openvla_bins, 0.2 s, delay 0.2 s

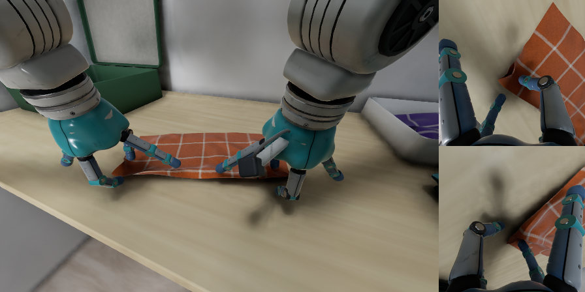R 98 49 263, 2 67 74, 8 -74 67, 35, tips 0 -25 123, 96 0 109, 0 24 123, -92 0 112. L -170 37 280, 2 67 74, 3 -74 67, 35, tips 0 25 123, 96 0 108, 0 -24 123, -96 0 109. Base. Head 4 34. Camera 1014, 0 -83 -56

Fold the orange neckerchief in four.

128 118 120 117 139 138 68 128 129 128 128 128 128 128 128 128 128 128 128 128 118 120 117 139 138 69 128 128 128 128 128 128 128 128 128 128 128 128 128 128 128 128 128
